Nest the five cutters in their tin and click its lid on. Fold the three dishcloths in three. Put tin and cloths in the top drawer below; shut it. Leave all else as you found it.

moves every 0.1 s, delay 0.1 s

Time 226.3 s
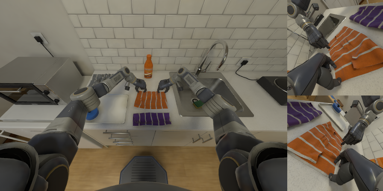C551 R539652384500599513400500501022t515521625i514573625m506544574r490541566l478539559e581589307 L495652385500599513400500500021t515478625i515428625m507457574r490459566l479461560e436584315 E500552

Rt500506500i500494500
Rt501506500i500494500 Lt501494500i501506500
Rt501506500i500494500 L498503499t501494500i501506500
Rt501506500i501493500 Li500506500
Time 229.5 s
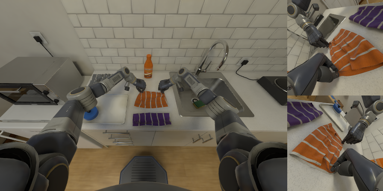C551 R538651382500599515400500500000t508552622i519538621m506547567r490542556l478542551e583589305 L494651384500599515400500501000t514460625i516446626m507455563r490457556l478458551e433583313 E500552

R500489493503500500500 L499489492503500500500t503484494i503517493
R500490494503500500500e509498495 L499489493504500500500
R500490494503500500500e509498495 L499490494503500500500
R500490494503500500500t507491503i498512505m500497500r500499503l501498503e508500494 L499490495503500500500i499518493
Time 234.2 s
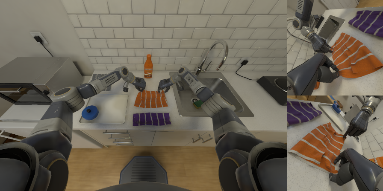C551 R539651385499599513400499500020t515522624i515571626m506544574r490540566l478539560e580588308 L494642380500597524400500501000t515460625i518445627m507455563r490457556l478458551e421580311 E500552

Rt500505500i500494500
Rt500506500i500494500
Rt500507500i500494500
Ri500494500
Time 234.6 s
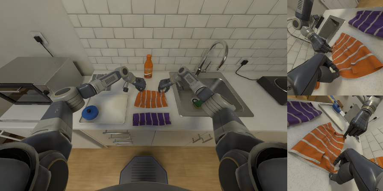C551 R539651385500599513400500500016t515524625i515566626m506544574r490540566l478539560e580588308 L494642380500597524400500501000t515460625i518445627m507455563r490457556l478458551e420580311 E500552

R499503498500500500500t500508499i501493499
Rt500508499i501493500
Rt501508499i501494500
Rt501507499i501495500
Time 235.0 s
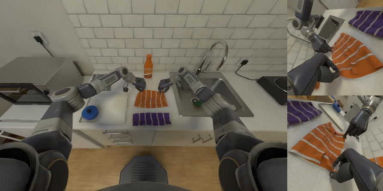C551 R539651385500599513400500500006t514530625i516558626m506544574r490540566l478539560e580588308 L494642380500597524400500501000t515460625i518445627m507455563r490457556l478458551e420580311 E500552

Rt501505500i501494500
Rt500505500i501494499
Rt500505500i501494499
Rt500506499i501494498
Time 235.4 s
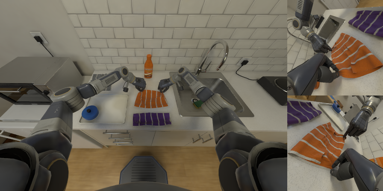C551 R539651385499599513400499500000t515536625i517552626m506544574r490540566l478539560e581588308 L494642380500597524400500501000t515460625i518445627m507455563r490457556l478458551e421580311 E500552

Rt500506500
Rt501506500
Rt501507499i500501500
Rt501508499
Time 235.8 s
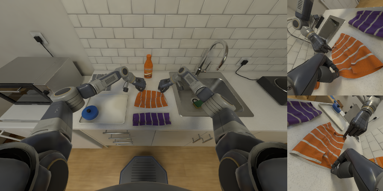C551 R539651385500599513400500500000t514539626i517551625m506544574r490540566l478539560e580588308 L494642380500597524400500501000t515460625i518445627m507455563r490457556l478458551e420580311 E500552

Ri500499500
Rt502510496i501492497m500500498r500500499l501501498 L500500499
Rt502515494i502486495m500500497r500500497l501500497
Rt503517493i503484494m500500497l501500497
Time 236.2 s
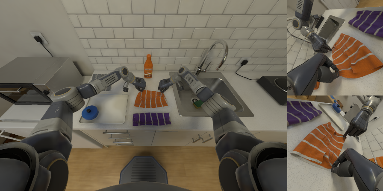C551 R539651385500599513400500500000t514542625i517551625m506544573r490540565l479539559e580588308 L494642380500597524400500501000t515460625i518445627m507455563r490457556l478458551e420580311 E500552

Rm500500497r500500497l501500497
Rm500500497r500500497
Rm500500497l500500498
Rt503514496m500500497r500500497l500500498
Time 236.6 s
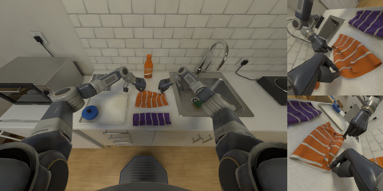C551 R539651385500599513400500500000t513547623i524546624m506544569r490540561l479539555e580588307 L494642380500597524400500501000t515460625i518445627m507455563r490457556l478458551e421581311 E500552

Rm500500497l500500498
Rt504510497m500500497r500501497l500501498
Rl500501498
Rm500500497r500501498
R500500497r500501498l500501499
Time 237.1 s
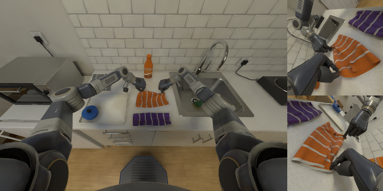C551 R539652385500599513400499500000t512550623i523544624m506545566r490541558l479540553e580588307 L494642380500597524400500501000t515460625i518445627m507455563r490457556l478458551e421580311 E500552

R500499496m500500497l500501499
R501496495501500500500r500501499l500501499
R501493495502500500500t504506499i495495498r499501499
R499491495502500500500t504502500i495499499
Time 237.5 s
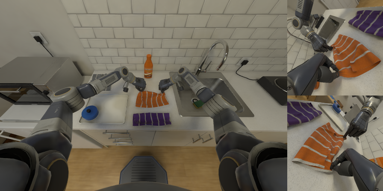C551 R539651384500599514400500500000t512551623i523544623m506545564r490542556l478541551e582588306 L494642380500597524400500501000t515460625i518445627m507455563r490457556l478458551e421580311 E500552

R499490494502500500500t504503499i496496498m501499500r500501501l501500501
R499490494502500500500t507507498i500494497r500500501
R500491495502500500500t508509498i501492497m501499499e507496498
R500491496502500500500t508511497i501492496m500500499r500500499
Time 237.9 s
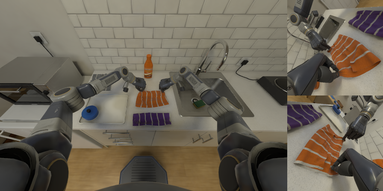C551 R539647382500599517400500500000t508548623i518545623m506545564r490543557l479542552e586589303 L494642380500597524400500501000t515460625i518445627m507455563r490457556l478458551e420580311 E500552

R499491496502500500500t509512497i502490496r500501499l500500499
R499493496t508496501i499506502m500498502r500500502l500499502
R500495497501500500500m500498505r500498505l500498504
R500497498t507496501i500506502m500498507r500498506l501498506
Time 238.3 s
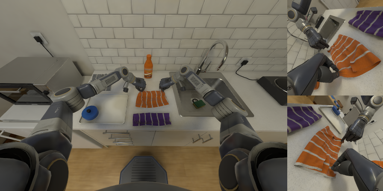C551 R539644381500598519400500500000t507547624i518545624m506546564r490543557l478541552e590589302 L494642380500597524400500501000t515460625i518445627m507455563r490457556l478458551e420581311 E500552

Rt507499500i501502501m500499506r500499505
Rr500500502
Rt506499500m501500500l500501500
Rt505495501i500506502m500500501r500500501l500500501
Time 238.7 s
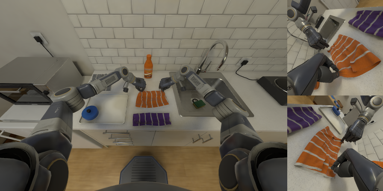C551 R539643381500598520400500500000t508547622i519545624m506543572r490541563l479539557e590589301 L494642380500597524400500501000t515460625i518445627m507455563r490457556l478458551e420581311 E500552

hold
Rt504495502m500500502r500499502
Rt504497502i500505502l500500501
Rt504497501i501505502m500500501r500500501
Rt504496501i501506502
Rt504497501i501505502
hold
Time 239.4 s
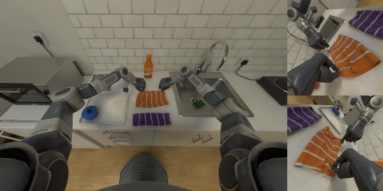C551 R539643381500598520400500500000t509546622i520546624m506543573r490540565l478539559e590589301 L494642380500597524400500501000t515460625i518445627m507455563r490457556l478458551e420581311 E500552

Rt503498501m500500499r500500499l501500499
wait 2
Ri501504501m500500499r500500499
hold
Rt502499500i501503501m500500499r500500499l500500499
Rt502494501i500506502
